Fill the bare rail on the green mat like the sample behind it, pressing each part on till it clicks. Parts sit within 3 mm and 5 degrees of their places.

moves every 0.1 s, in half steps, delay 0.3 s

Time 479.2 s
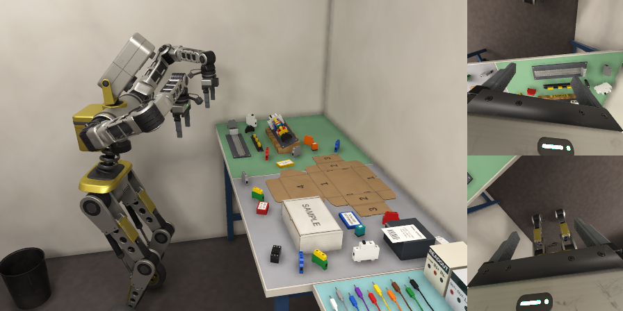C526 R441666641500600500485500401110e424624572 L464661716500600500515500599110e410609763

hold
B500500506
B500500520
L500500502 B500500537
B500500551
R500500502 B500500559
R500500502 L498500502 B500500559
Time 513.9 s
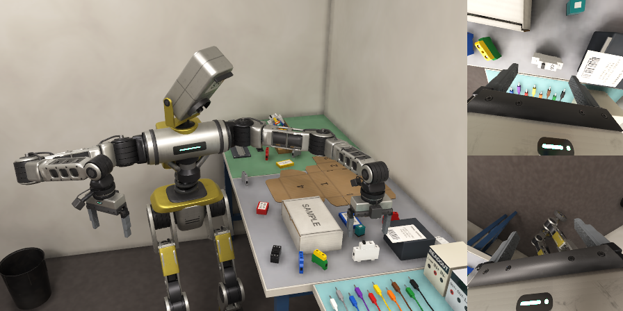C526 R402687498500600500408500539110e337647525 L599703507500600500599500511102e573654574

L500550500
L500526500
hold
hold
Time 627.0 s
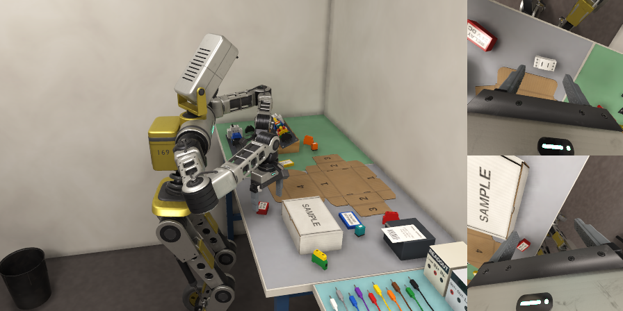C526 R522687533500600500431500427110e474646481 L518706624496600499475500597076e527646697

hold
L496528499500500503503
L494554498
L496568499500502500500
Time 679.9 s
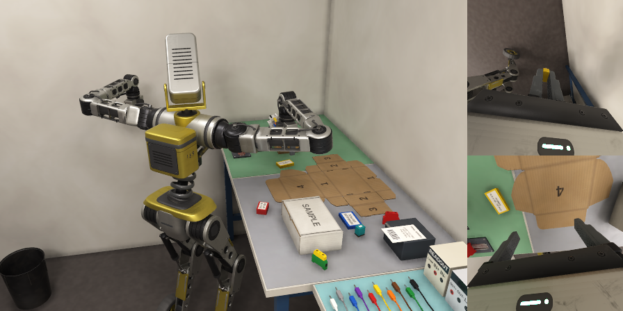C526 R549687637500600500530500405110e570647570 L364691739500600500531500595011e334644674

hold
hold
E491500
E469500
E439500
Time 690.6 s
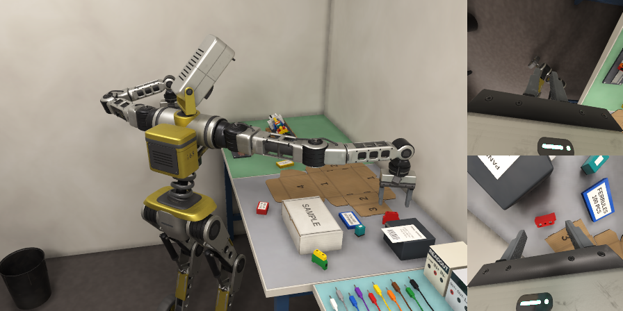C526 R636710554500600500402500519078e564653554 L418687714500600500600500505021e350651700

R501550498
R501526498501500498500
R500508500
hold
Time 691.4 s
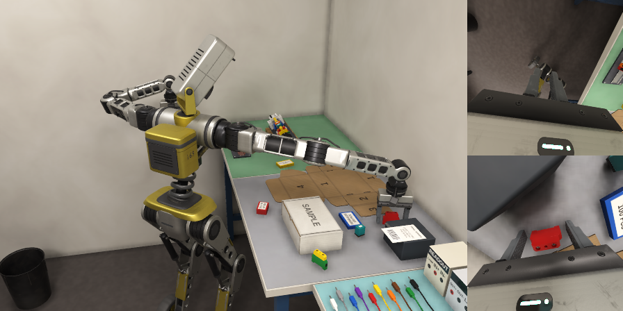C526 R636726554500600500402500518063e566655558 L418687714500600500600500505021e350651700

R500500500500500500490
R500500500500500500490
hold
hold
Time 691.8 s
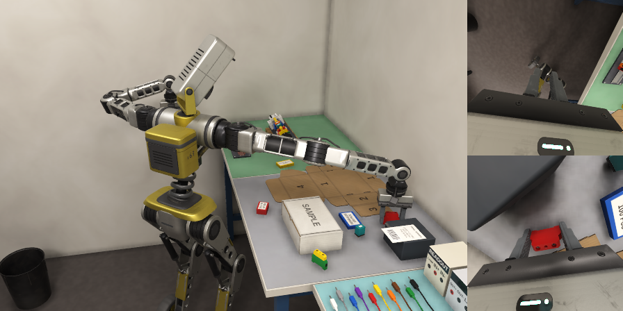C526 R636726554500600500402500518054e566655558 L418687714500600500600500505021e350651700

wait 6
R494460504
R489422513
R474408531500500500500e468500453
R459414551e466508452
R443436571500496500500e463510453
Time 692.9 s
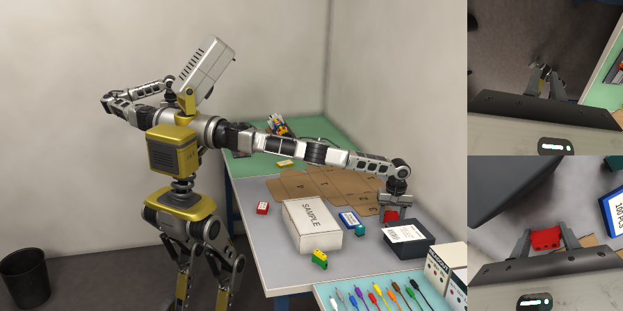C526 R635723555500600500402500518054e564654556 L418687714500600500600500505021e350651700

R429464587499492502500e468508463
R421486597499492502500e474506472
R418498601501494503500e481504481
R418502601501494503500e492508493
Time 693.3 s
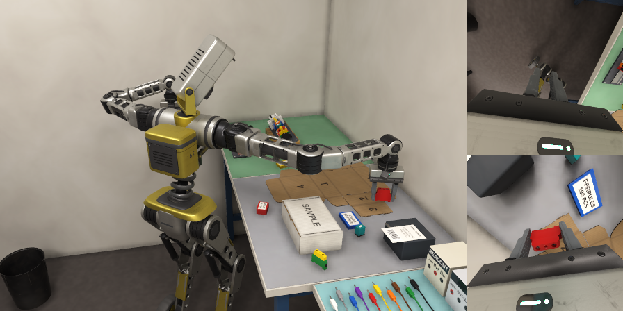C526 R625704567501600500401501516054e556655543 L418687714500600500600500505021e350651700

R420502601501494503500
R420502601501494503500
R418502601501494503500
R418502603501494503500
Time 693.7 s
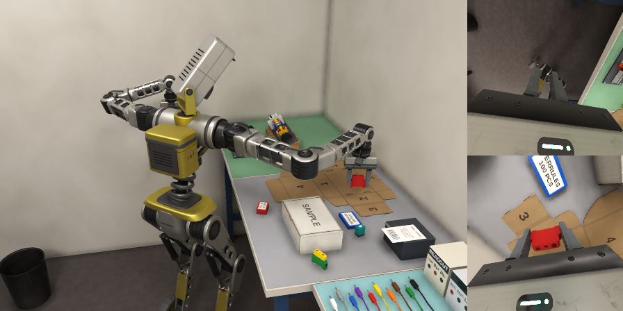C526 R609703586501600499401501511054e553656541 L418687714500600500600500505021e350651700

R418502603501494503500
R418502601501494503500
R421500599499494502500
R421500599500494500500
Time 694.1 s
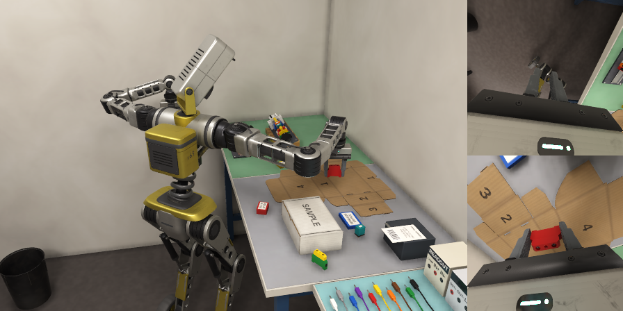C526 R591703607501600500400501507054e557655544 L418687714500600500600500505021e350651700

R421500599502494501500
R421502597501494503500
R421500597501494503500e533480605
R421500599500494500500e527476616
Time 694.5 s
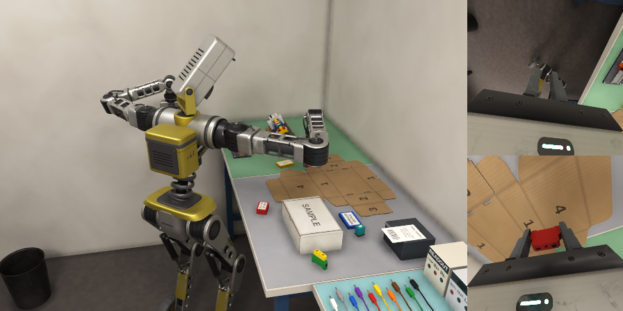C526 R571703632501600499400501502054e568651563 L418687714500600500600500505021e350651700

R423500598500494500500e518480619
R423500598502494501500e506488621
R421498597502494501500e495486623
R421500597502494501500
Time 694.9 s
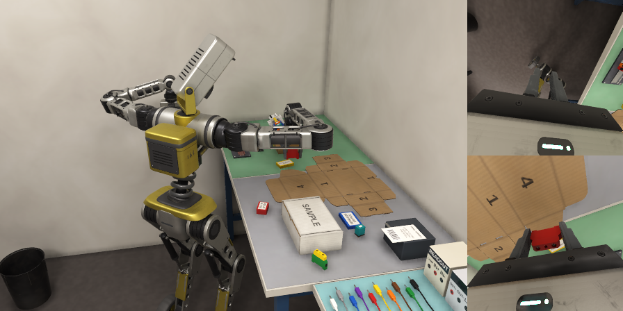C526 R552703653500600499400500497054e573647588 L418688714500600500600500505021e350651700

R423500598500494500500
R423500598500494500500
R421500599502494501500
R421500599502492501500
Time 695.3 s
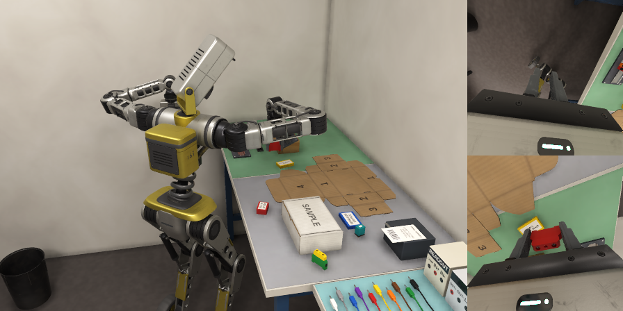C526 R534703674500600499400500493054e569645616 L418687714500600500600500505021e350651700

R421500597502492501500
R423502598502492501500
R426506597
R439518578503496499500
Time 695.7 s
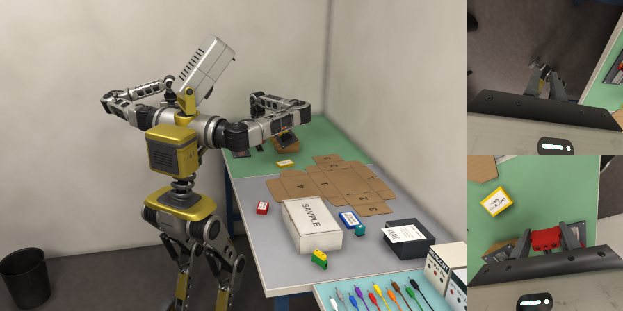C526 R519704693500600499401500488054e559645634 L418687714500600500600500505021e350651700

R457526555
R479520531
hold
hold
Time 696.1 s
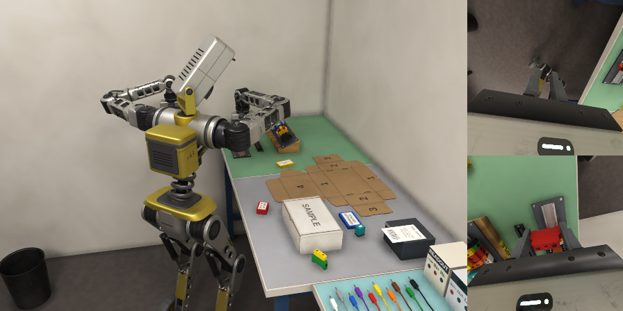C526 R501706714500600499401500484054e538648654 L418688714500600500600500505021e350651700

hold
hold
hold
R500520500
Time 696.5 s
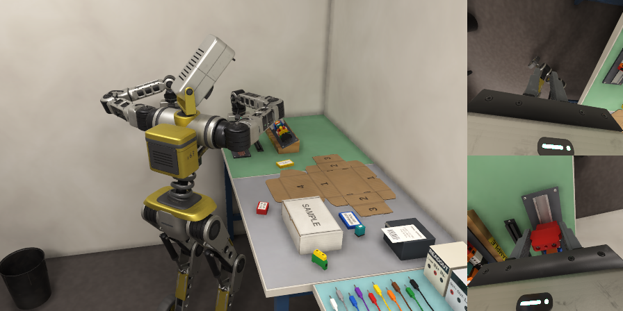C526 R499708717500600500401500484054e537649655 L418687714500600500600500505021e350651700

R499542502
R499554504
R499554504
R499546502
R499536502
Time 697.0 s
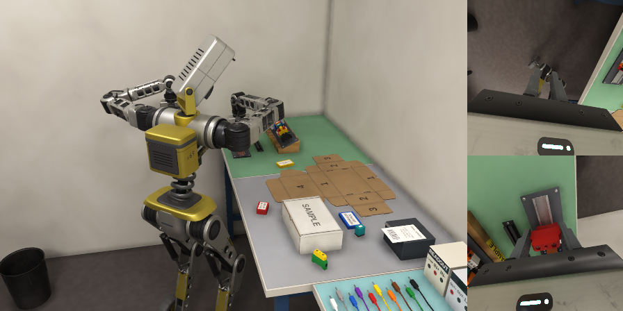C526 R499713717500600500401500484054e537651656 L418687714500600500600500505021e350651700

R500528500
R500522500
R501528498
R501536498
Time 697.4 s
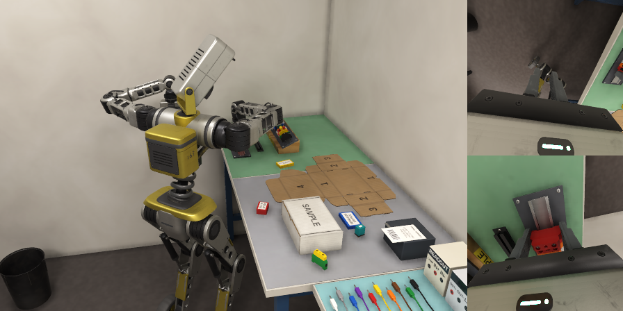C526 R499723717500600500401500484054e535657656 L418687714500600500600500505021e350651700

R501538498
hold
hold
R501518498
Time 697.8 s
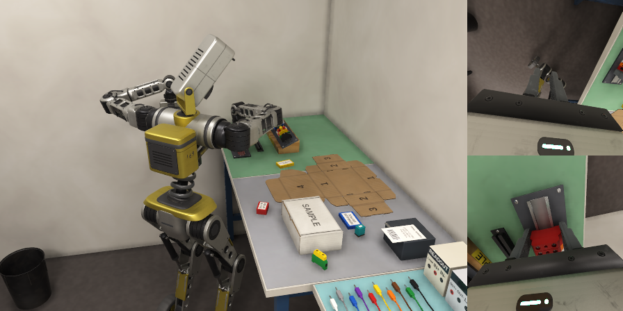C526 R499724717500600501401500484054e535657656 L418687713500600500600500505021e350651700

R501500498
R501496498
hold
hold
hold
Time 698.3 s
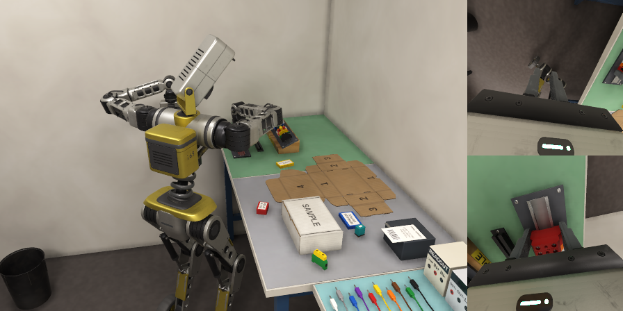C526 R499724717500600500401500484054e536657656 L418688714500600500600500505021e350651700

R500496500500500500514
hold
hold
hold
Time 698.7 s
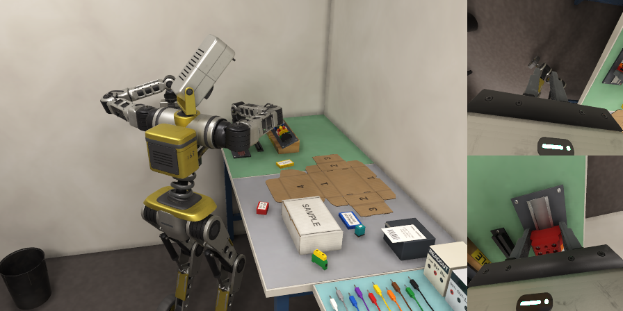C526 R499724717500600501401500484057e535657656 L418687714500600500600500505021e350651700

R500494500e500488500
R500460500
R500418500
R501390498
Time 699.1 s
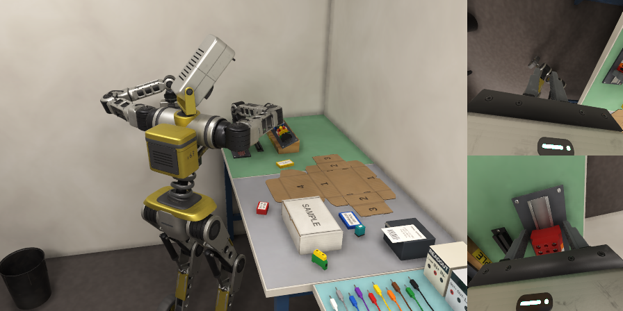C526 R499723717500600500401500484068e535656656 L418687714500600500600500505021e350651700

R501378496500502500481
R508376484
R518384466
R536408439
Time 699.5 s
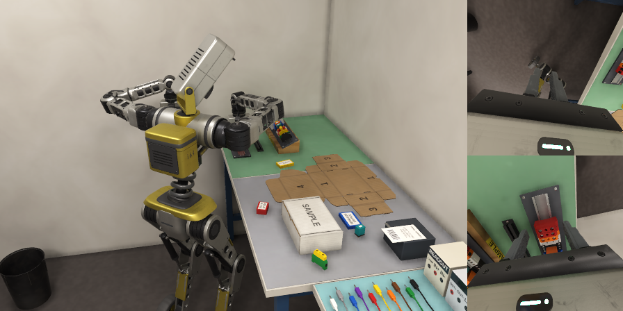C526 R499704717500600501401500484067e537644655 L418687714500600500600500505021e350651700

R548438417497506501500
R545468418497538501500
R540488429498568499500
R546500417498570499500
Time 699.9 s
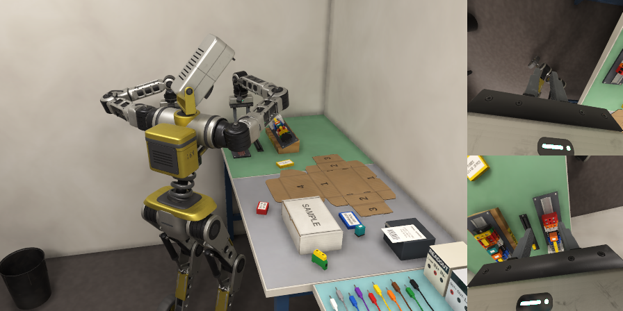C526 R503682709500600501401501484049e543635649 L418687714500600500600500505021e350651700

R557502397499560502500
R563502386499554502500
R563502386498552499500e550502382
R561502388498550499500
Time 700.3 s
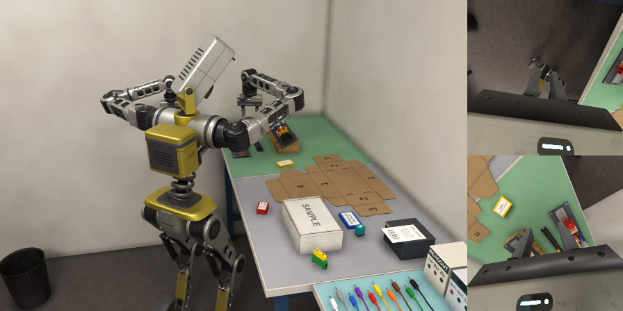C526 R514678692501600500403500524049e557632634 L418688714500600500600500505021e350651700

R561502386497550501500
R564502385497552501500
R563500386498552499500
R562500388498552499500
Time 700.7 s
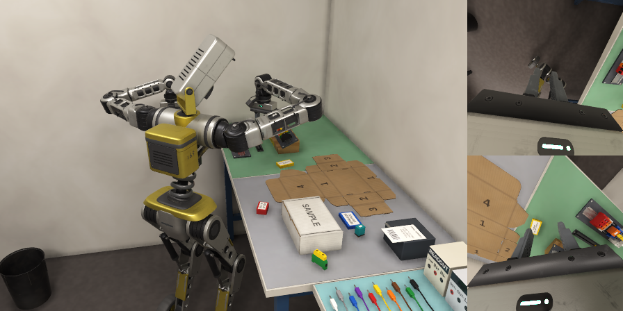C526 R528678667500600501420500560049e569633608 L418688714500600500600500505021e350651700

R563502386498552499500
R565502387497552501500
R562500390499550502500
R548500411498538499500
